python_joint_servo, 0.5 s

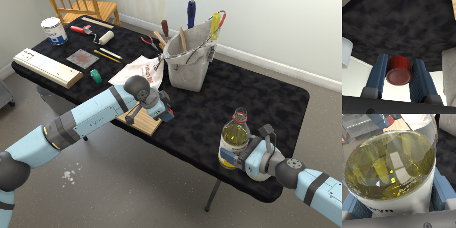R joints 51 120 -63 139 14 10 -99, 402 -445 224, 80 51 -30, 53 -85 -2, 73. L joints 92 -13 -81 59 -86 71 165, 597 -285 195, 2 -47 -88, 100 5 0, 34. Torso joints 102. Camera 125 -198 829, 58 -13 -80, -25 -97 -3
right.servo_j([0.888, 2.095, -1.101, 2.421, 0.237, 0.175, -1.729])
right.gripper.move(0.073)
left.servo_j([1.600, -0.235, -1.411, 1.028, -1.494, 1.238, 2.874])
left.gripper.move(0.034)
torso.move(0.102)

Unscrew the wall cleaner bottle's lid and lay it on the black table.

right.servo_j([1.140, 2.241, -1.594, 2.457, 0.294, 0.456, -1.952])
right.gripper.move(0.067)
left.servo_j([1.471, -0.284, -1.515, 0.892, -1.567, 1.127, 2.834])
left.gripper.move(0.000)
